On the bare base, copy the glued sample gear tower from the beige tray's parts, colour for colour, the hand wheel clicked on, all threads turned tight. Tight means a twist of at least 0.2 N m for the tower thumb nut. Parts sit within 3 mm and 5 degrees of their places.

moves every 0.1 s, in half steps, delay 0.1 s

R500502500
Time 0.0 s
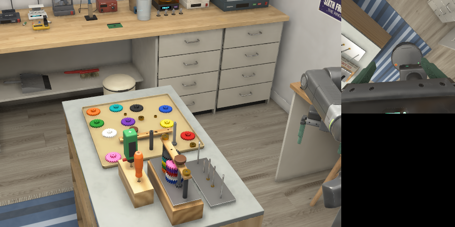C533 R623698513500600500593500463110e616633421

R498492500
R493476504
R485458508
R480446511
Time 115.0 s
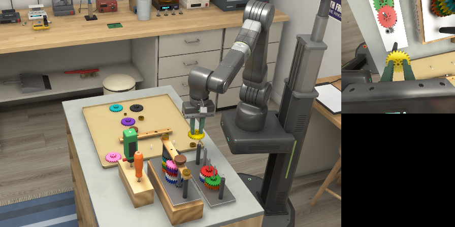C533 R533732573500600500402500480021e581640637

R537498407500502500500
R538504409
R535508413498502499500
R530510427
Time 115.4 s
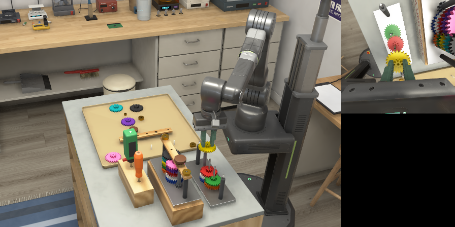C533 R542731552500600501402500481021e582645625

R520510446
R511508469
R503504489500500500500
hold
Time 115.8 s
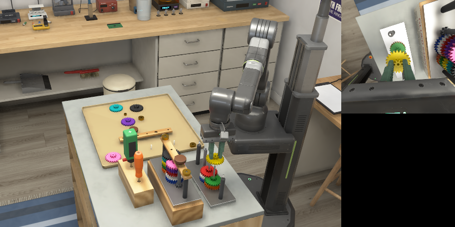C533 R548733539500600500402500482021e582649617

hold
hold
R498516499
R498530499
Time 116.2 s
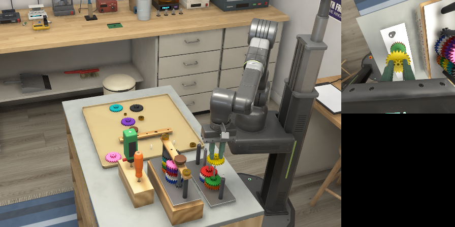C533 R548733539500600500402500482021e582649617

R498532499
R496526501
R496520501
R498516500
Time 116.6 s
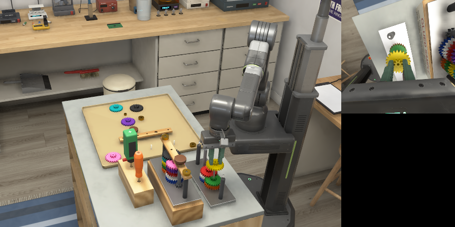C533 R548739539500600500402500482021e582650615

R498510500
hold
hold
R498520500
R498540500
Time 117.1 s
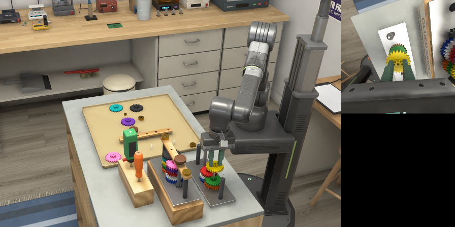C533 R548741539500600500402500482021e582651615

R498548500
R498546500
R498536500
R498524500
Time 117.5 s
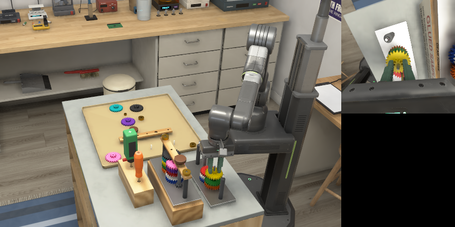C533 R548750539500600500402500482021e581653612

R498514500
hold
hold
R496502501500500500515
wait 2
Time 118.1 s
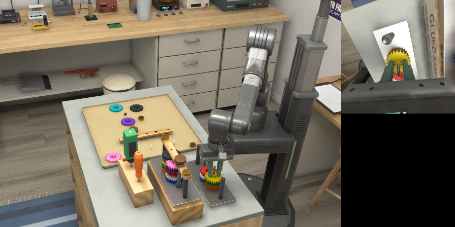C533 R548753539500600500402500482021e581654611

hold
hold
R498502500
R498492500
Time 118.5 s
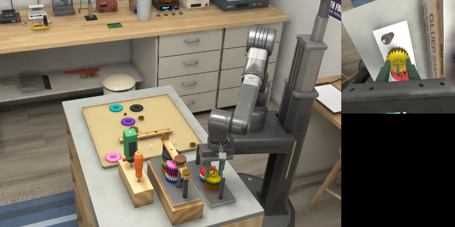C533 R548753539500600500402500482036e581654611

R498472500
R498450500
R497436503
R488434517500498500500
